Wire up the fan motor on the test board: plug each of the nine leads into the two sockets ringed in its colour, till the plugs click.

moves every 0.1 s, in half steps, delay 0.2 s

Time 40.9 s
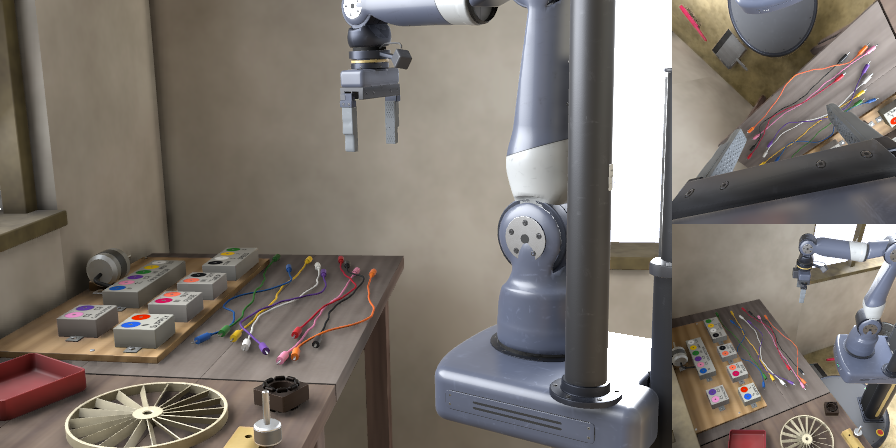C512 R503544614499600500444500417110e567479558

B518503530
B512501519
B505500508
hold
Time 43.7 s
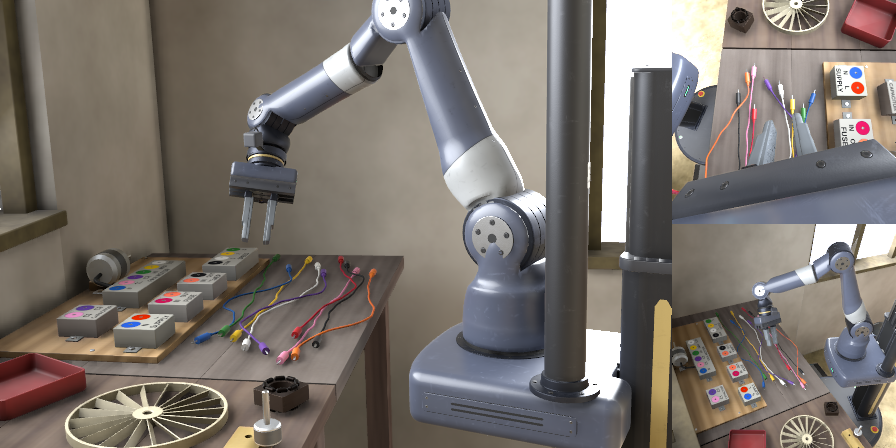C512 R458581595485580442402483501024e525490586

R468538488482530496500
R470538487479530495500
R470540487479530495500
R469540489482530496500
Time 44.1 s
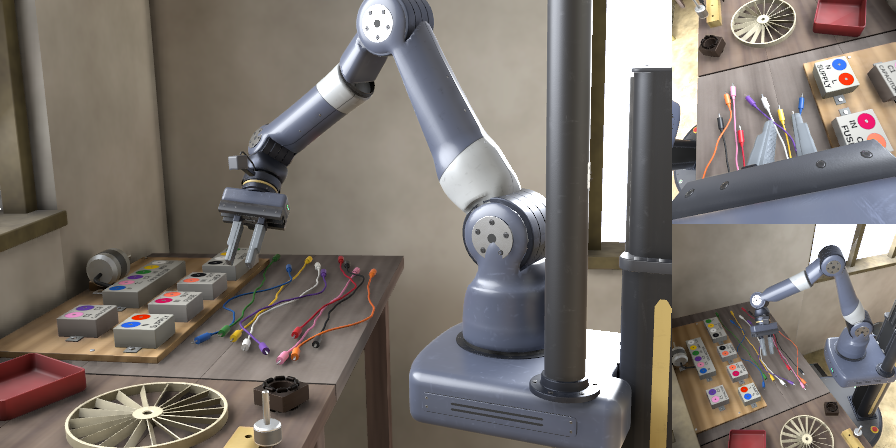C512 R451589592475573436404488523024e520493589

R472540490482530496500
R475540488484526495500
R478538489486520496500
R485526492493512499500
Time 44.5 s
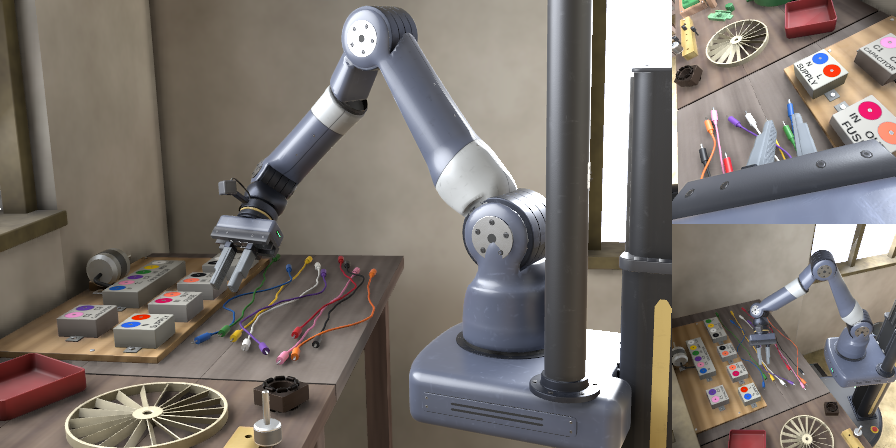C512 R445598590463564433411497545024e514499594

R492516498
R497506499500502500500
hold
hold
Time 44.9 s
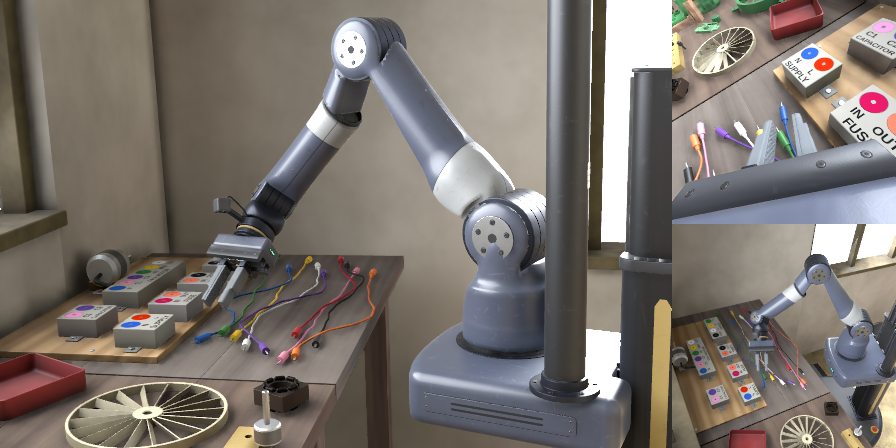C512 R441604588459562433415500552024e510503596

R502498499
hold
R502498499
R504496498
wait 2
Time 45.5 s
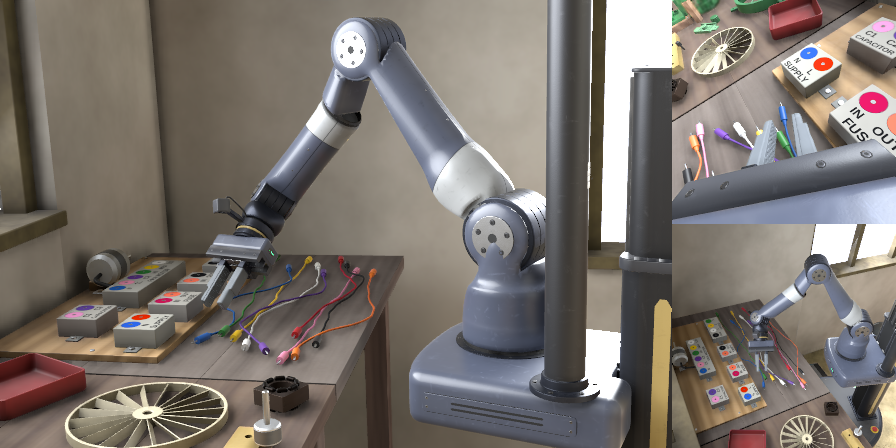C512 R441603588459562433415500553024e510503596

hold
R499506494500500500494
R495512487
R489520476
R486528469
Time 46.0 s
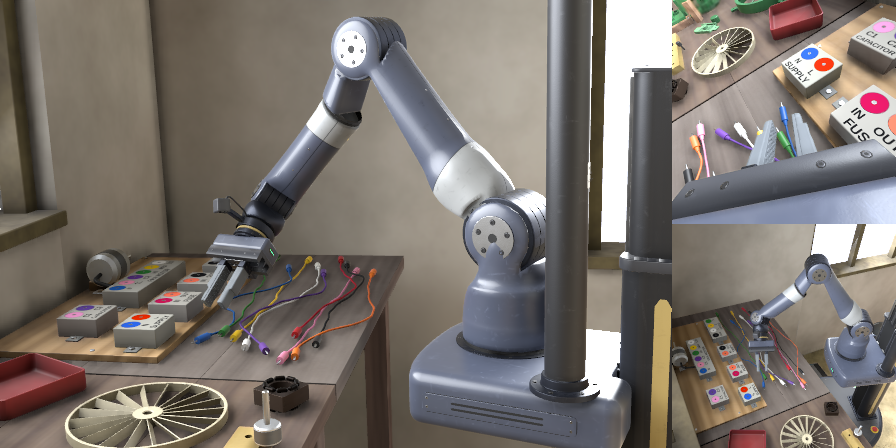C512 R441604588459562433415500553023e510503596

R486530469
R487526473
R491522484
R498518492
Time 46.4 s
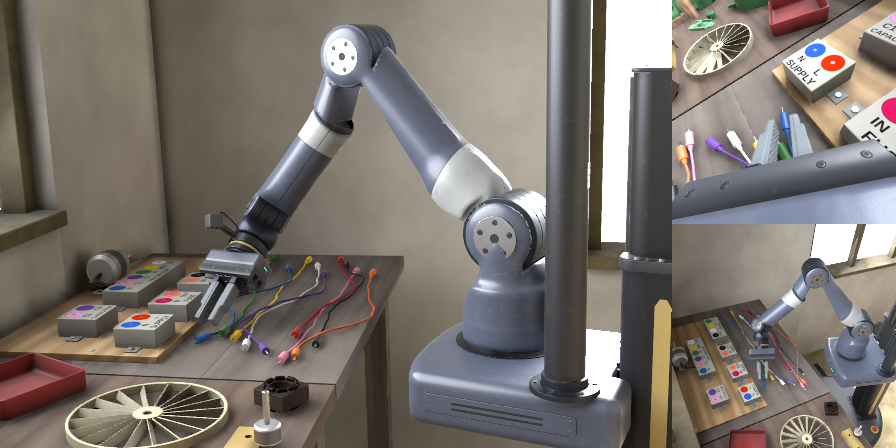C512 R438610581459562433415500552018e504506594

R499510498
R502506499498500501482
hold
R504500500
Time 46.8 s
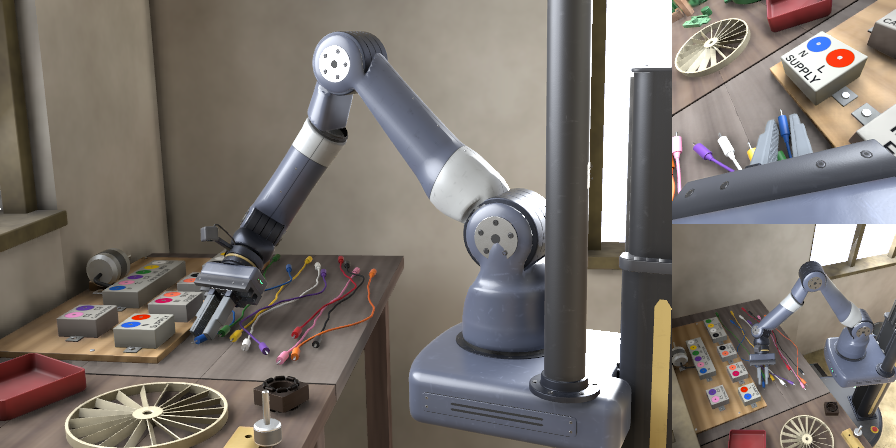C512 R437614579459562433415500553018e502508594

hold
hold
hold
R502492499503500501500
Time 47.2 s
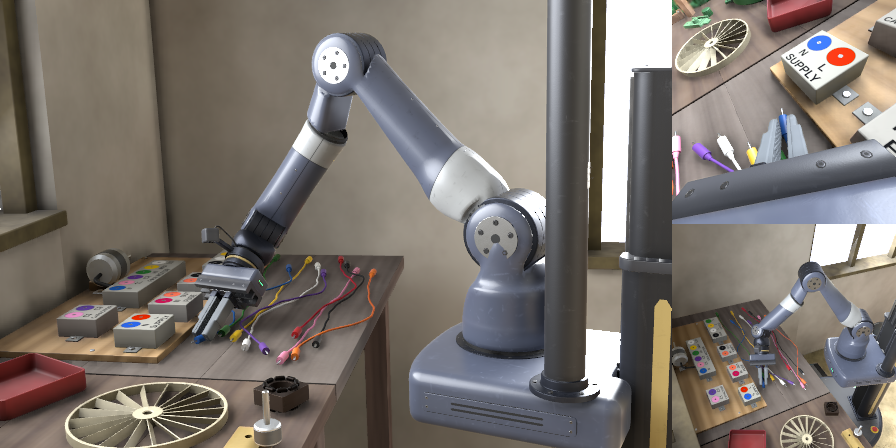C512 R437614579459561432415500552011e502508595

R502484499503498501500
R502472499508494502500
R502464499515488506500
R502462499521482509500
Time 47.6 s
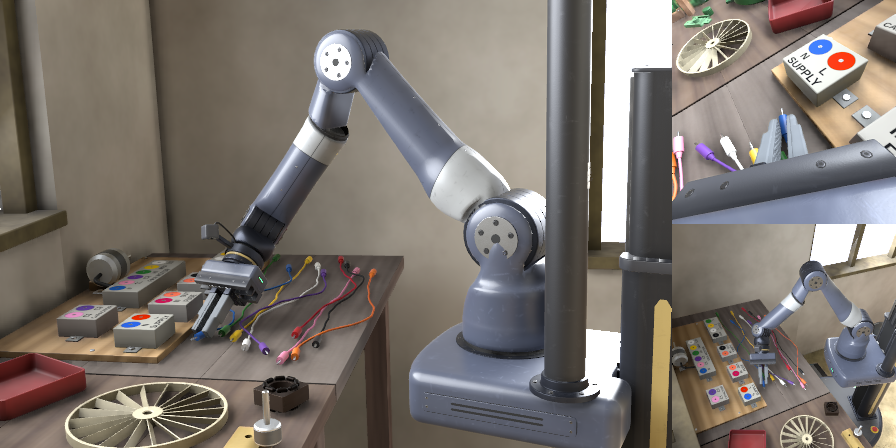C512 R437612579459562433414499551011e503507594

R499462498525476512500
R499462498525476512500
R501462497526476511500
R501464497526476511500
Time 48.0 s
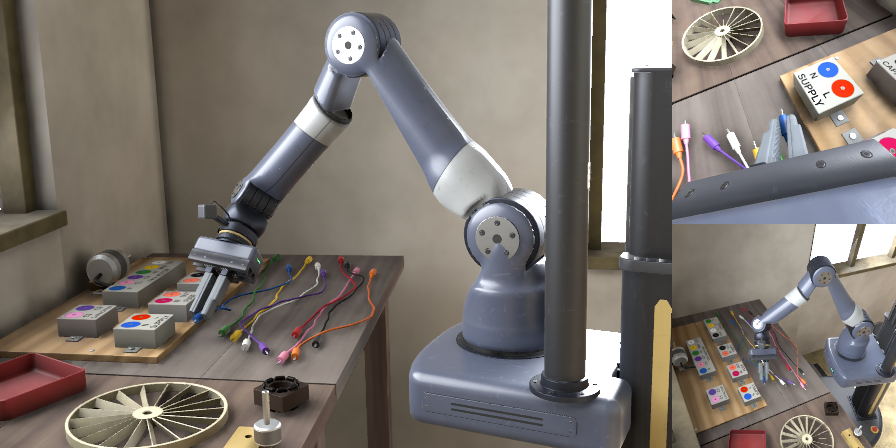C512 R437604579464570438408485537011e507501589

R499464498526476511500
R497464499526476511500
R497462499527476512500
R499464498527476512500
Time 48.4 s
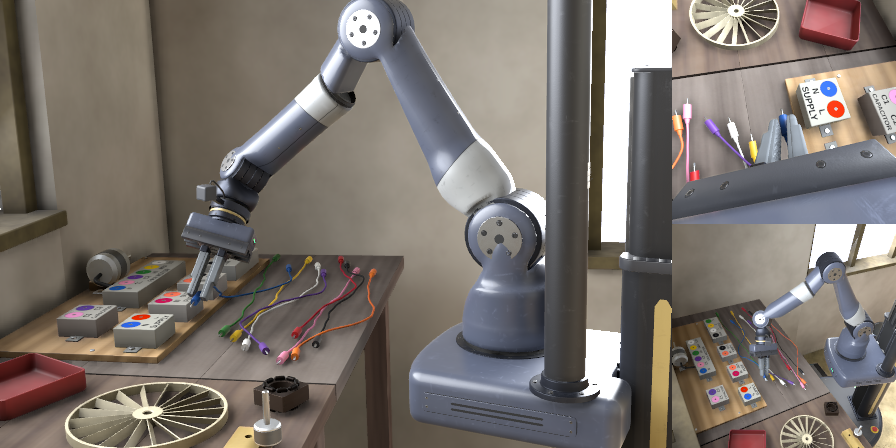C512 R436596578468579447405472515011e513495583

R496464497526476511500
R494466497525478512500
R492466498526476511500
R489468497526476511500
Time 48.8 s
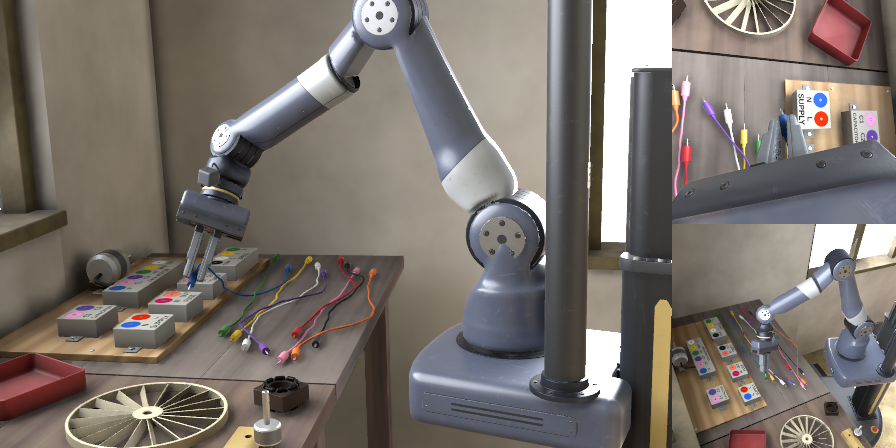C512 R435588578469586458408463492011e518491577

R484468495526478511500
R481470494527476512500
R478474494526476513500
R476480493525476512500
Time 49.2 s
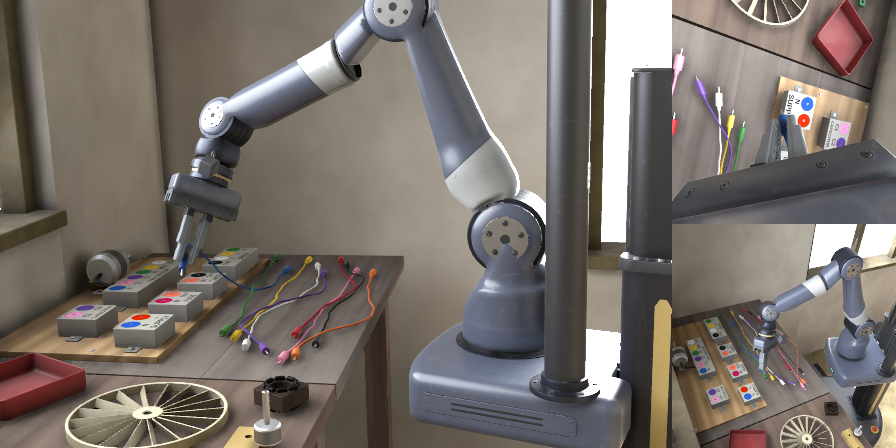C512 R431581577467591473416459464011e522488571

R473482492526476511500
R470484491527478512500
R470488491527478512500
R470494491526476511500
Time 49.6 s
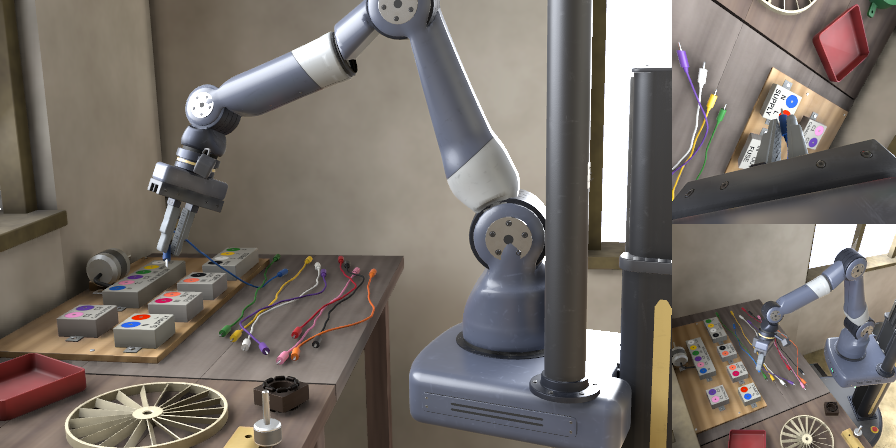C512 R425577574463592485428461442011e522488568

R467500490526476511500
R470508491527476512500
R473512492527476512500
R477520495527476512500
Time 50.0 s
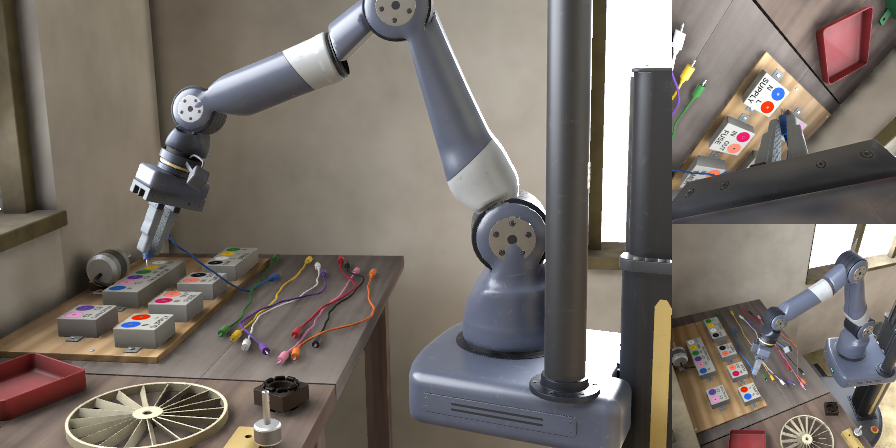C512 R419577573458591495441469425011e520488566

R482528496525476512500
R488532500526476511500
R493534499527476512500
R494534501526478513500
